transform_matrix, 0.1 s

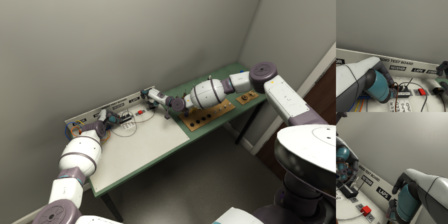R 932 -21 903, 63 29 -72, 66 29 69, 9, tips 24 37 133, 26 79 135, 8 54 93. L 914 176 863, 5 -72 -69, -99 -12 5, 2, tips 22 -42 153, 24 -75 154, 9 -55 89. Base. Camera 178 356 1769, 52 -39 -76, -55 -83 5
right matrix: -0.409 0.659 0.632 0.932 0.913 0.293 0.285 -0.021 0.003 0.693 -0.721 0.903; gripper: 0.009; thumb: 0.024 0.037 0.133; index: 0.026 0.079 0.135; middle: 0.008 0.054 0.093
left matrix: 0.121 -0.991 0.050 0.914 -0.683 -0.120 -0.721 0.176 0.720 0.053 -0.692 0.863; gripper: 0.002; thumb: 0.022 -0.042 0.153; index: 0.024 -0.075 0.154; middle: 0.009 -0.055 0.089
base: 0.000 0.000 0.000

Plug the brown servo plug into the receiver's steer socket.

right matrix: -0.409 0.659 0.631 0.932 0.913 0.293 0.285 -0.021 0.003 0.693 -0.721 0.902; index: 0.027 0.078 0.135
left matrix: 0.120 -0.991 0.051 0.914 -0.683 -0.120 -0.720 0.175 0.720 0.052 -0.692 0.870; gripper: 0.006; thumb: 0.021 -0.040 0.153; index: 0.024 -0.077 0.155; middle: 0.008 -0.054 0.093
